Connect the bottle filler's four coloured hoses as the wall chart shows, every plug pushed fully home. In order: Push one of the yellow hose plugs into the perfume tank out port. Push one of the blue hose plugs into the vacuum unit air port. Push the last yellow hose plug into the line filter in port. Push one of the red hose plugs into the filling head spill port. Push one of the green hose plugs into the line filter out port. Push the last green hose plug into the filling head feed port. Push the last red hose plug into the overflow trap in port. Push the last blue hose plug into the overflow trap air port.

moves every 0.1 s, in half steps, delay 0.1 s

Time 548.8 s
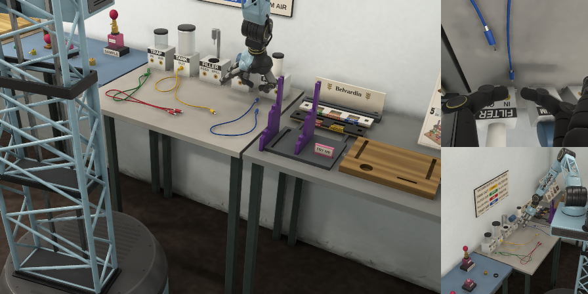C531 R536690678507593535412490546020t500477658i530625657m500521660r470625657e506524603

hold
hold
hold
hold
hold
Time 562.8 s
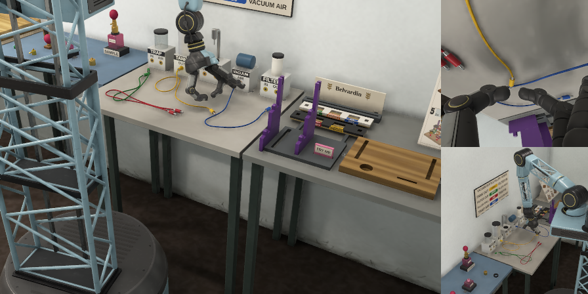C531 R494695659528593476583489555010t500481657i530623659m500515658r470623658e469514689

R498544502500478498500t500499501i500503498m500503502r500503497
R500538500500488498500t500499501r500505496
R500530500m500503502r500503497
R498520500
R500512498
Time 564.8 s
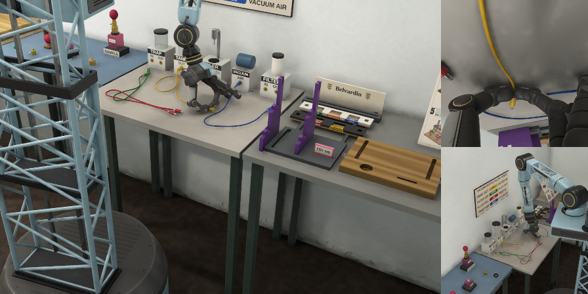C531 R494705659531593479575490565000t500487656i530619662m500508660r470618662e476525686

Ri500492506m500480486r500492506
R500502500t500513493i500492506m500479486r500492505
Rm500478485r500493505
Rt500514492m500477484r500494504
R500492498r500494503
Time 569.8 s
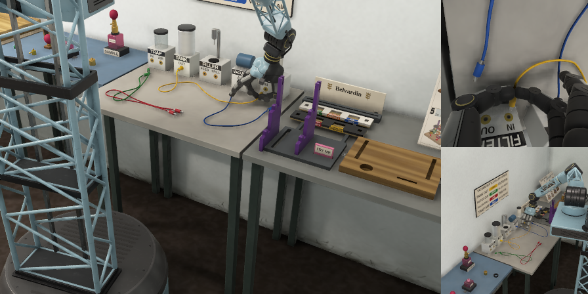C531 R539699676482596522408475531000t500489658i530593676m500508662r470594676e509556584

Rt500513491i500498501m500477484r500498501
Rt500510494i500495502m500482489r500495502
R502498502t500508495i500497501m500485491r500497501
R506494508500496498500i500500499r500499500
R510492514500494498500i500502499r500502499
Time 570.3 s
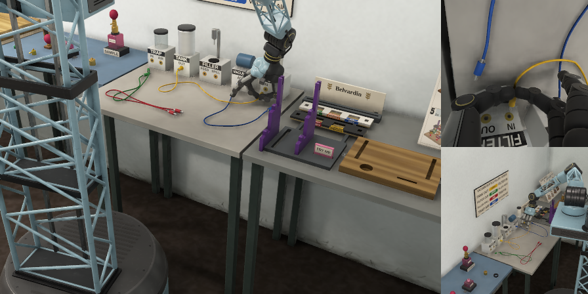C531 R540699676482596522408476530000t500489659i530591678m500509662r470591678e509556585

R510494516
R506498512
R504498508
R502500506
R504502506i500501500r500502500
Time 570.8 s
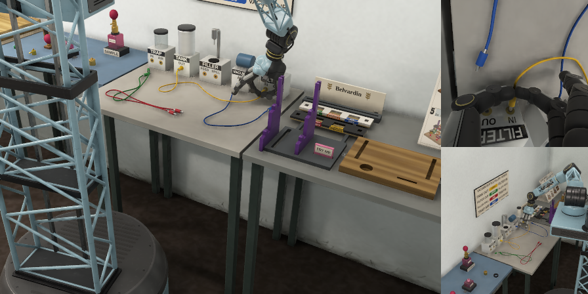C531 R541698679482596522407476528000t500489659i530593677m500509662r470593677e509556588

R504504506
hold
R502498504
R502492504
R500490504t500509494m500484489
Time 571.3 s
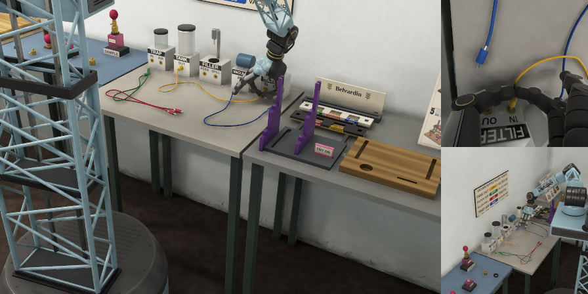C531 R542699680482596522407476528000t500489659i530594676m500509662r470595677e509557589

R500488504500502500500t500511493m500481487
R500488504t500513491m500478485r500500499
Rt500514490m500476483
Rt500516489m500474481
Rt500518487m500472478
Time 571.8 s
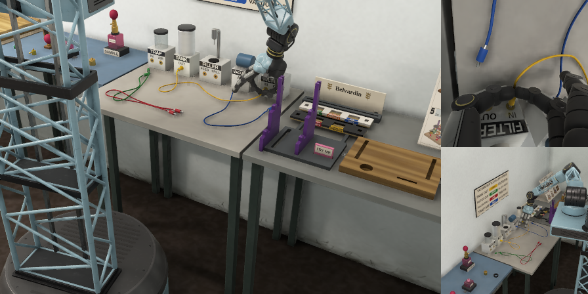C531 R542697680482596522407476529000t500489659i530594677m500508662r470594676e509555589

hold
hold
R502498504
R504498508
R508496514
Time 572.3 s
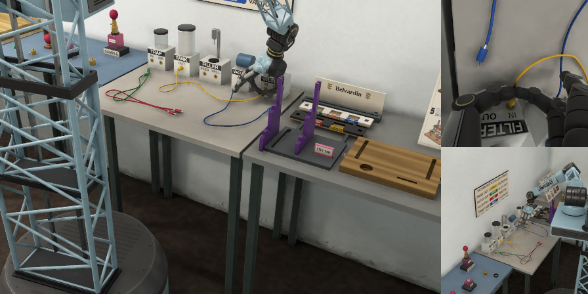C531 R542697680482596522407476529000t500489659i530594677m500508662r470595676e509556589

R510496518
R510496520
R510496522
R510494522
R510496522
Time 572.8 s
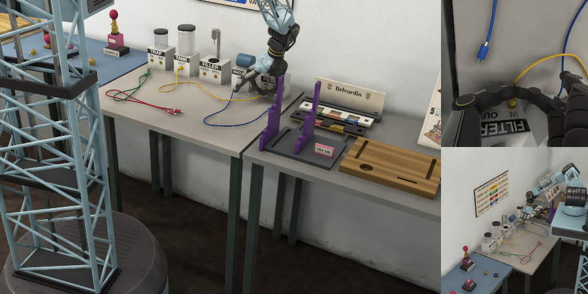C531 R543697681482596521407476529000t500489659i530594677m500508662r470595676e510556590

hold
R510496522
hold
hold
hold
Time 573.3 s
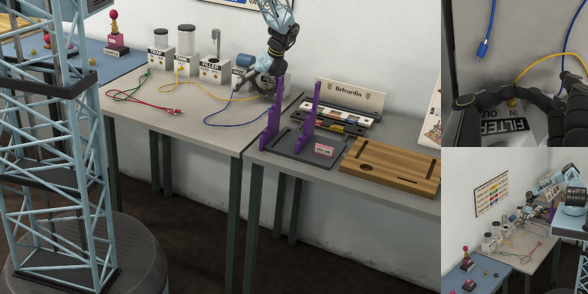C531 R543697682482596521407476529000t500489659i530594677m500509662r470595676e510557591

Rt500515489i500501499m500474482r500501500
R508498514t500513491i500503499m500477485r500503499
R504498508t500511493i500505497m500481488r500505498
R502498504t500509494i500508496m500484490r500507497
R500498502t500507495i500509495m500488493r500509496e502504494
R500498500t500504497i500510494m500492496r500510494
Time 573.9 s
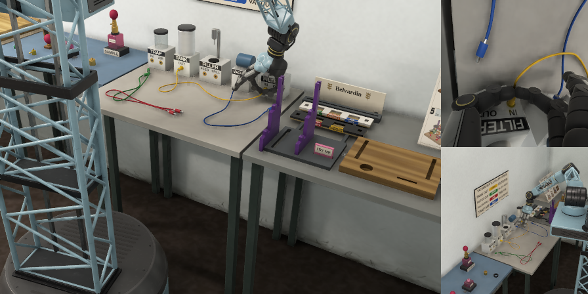C531 R543697682482596522407476529000t500489659i530601673m500508662r470601673e510556591

Ri500510494r500510494
Ri500509494r500509494
Ri500507496m500492495r500507495
Ri500505497
Ri500503498r500503498
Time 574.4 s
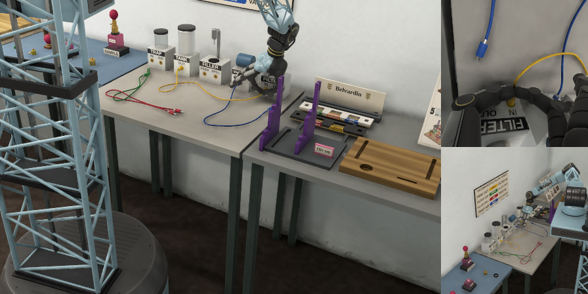C531 R543697682482596522407476529000t500488659i530614665m500508662r470614665e510557590

R500498502
R500496504
R504496510
R506496514
R508496518
R508498518t500506496i500499501m500490494
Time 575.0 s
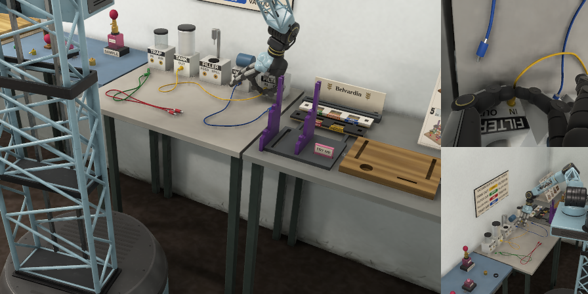C531 R543697682482596522407476529000t500488659i530616664m500509662r470617664e510557590

R508498518
Rt500507496i500498502m500488494r500499501
R506498518t500507495i500498502m500487493
hold
Rt500508495i500499500m500485492r500501499
R508498516t500508494i500502498r500501499
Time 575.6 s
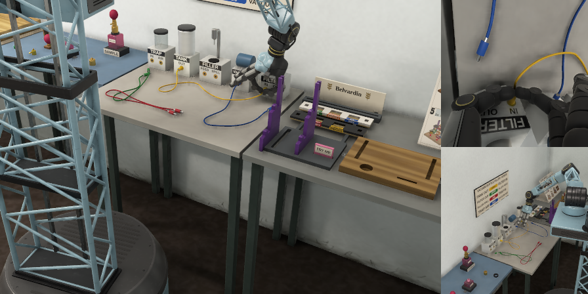C531 R543697682482596522407476529000t500488659i530614666m500510662r470616664e510557591

Rt500509494i500501499m500484491
R504498514i500496502m500483491r500498501
R500498508t500510494m500482490r500496503
R498498502t500510493i500495504m500482489r500495503
R496498500t500511493i500497502m500481489r500495503
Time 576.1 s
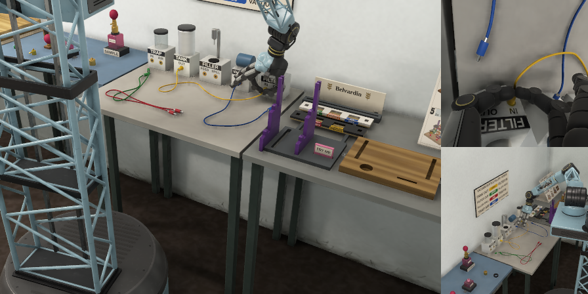C531 R543697682482596522407476529000t500488659i530611667m500509662r470615665e510556591

R496498500
Rt500512492m500480488r500495503
R498500500i500498501m500480487
R498500498t500513491i500497502m500479486r500496503
Ri500496502r500496502
